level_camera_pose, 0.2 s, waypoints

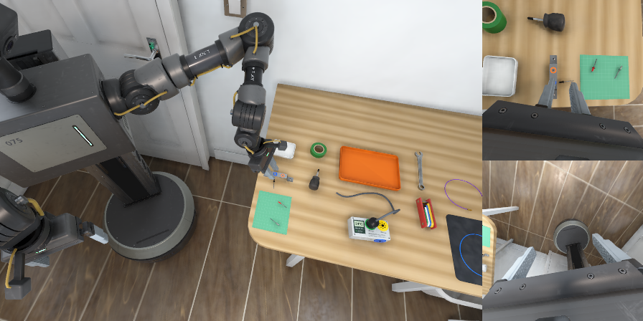R -353 573 106, 0 100 0, -92 0 -39, 110. L 115 827 417, 45 87 -19, -41 2 -91, 28. Camera 893, 0 87 49, 100 0 0
R412643276500600500408500461110 L529707354545587481459502409028

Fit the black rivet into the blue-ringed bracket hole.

L529706353522596484440501420028
